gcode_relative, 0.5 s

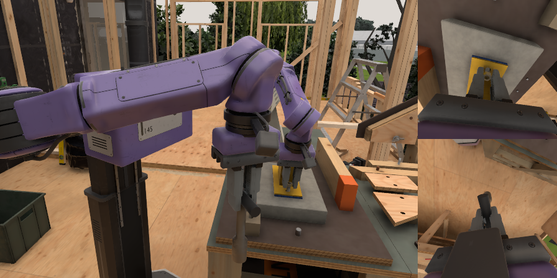R 532 -252 253, 0 0 -100, 61 79 0, 17. L 510 121 109, -9 17 -98, -89 -45 0, 18. Base. Camera 703 -625 504, -51 79 -34, 84 54 1

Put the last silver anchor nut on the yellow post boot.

T1 G91 G1 X0.0 Y0.0 Z0.0 A0.0 B0.0 C0.0 S0.0
T2 G91 G1 X0.0 Y-0.1 Z-11.8 A0.0 B0.0 C0.0 S0.3
